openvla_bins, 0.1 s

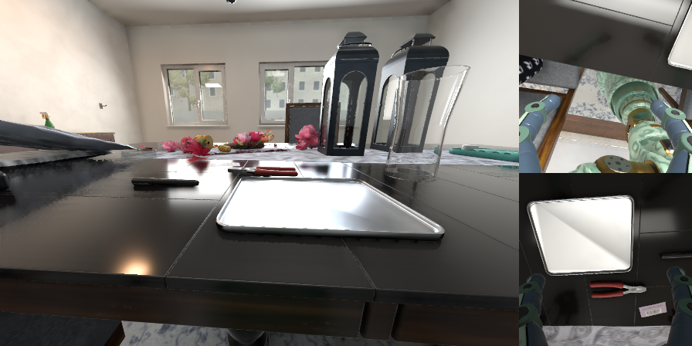R 19 -190 182, 0 97 25, -100 -1 6, 83, tips 0 -49 96, 0 49 97. L -219 -197 143, 0 97 25, 100 -2 8, 65, tips 0 38 97, 0 -38 97. Camera 113, 0 -97 -25

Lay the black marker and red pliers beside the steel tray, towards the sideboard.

128 128 128 128 128 128 255 128 128 128 128 128 128 129 134 136 128 115 125 152 128 127 129 128 131 129
